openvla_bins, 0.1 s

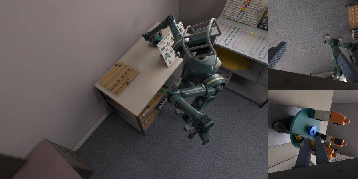R 233 -614 1953, 47 -32 82, -4 -94 -34, 11. L 395 274 1046, 15 50 85, -34 -78 52, 110. Base. Camera 1548, -15 -50 -85

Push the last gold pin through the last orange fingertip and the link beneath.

128 128 128 128 126 126 16 128 128 128 128 128 128 255 128 128 128
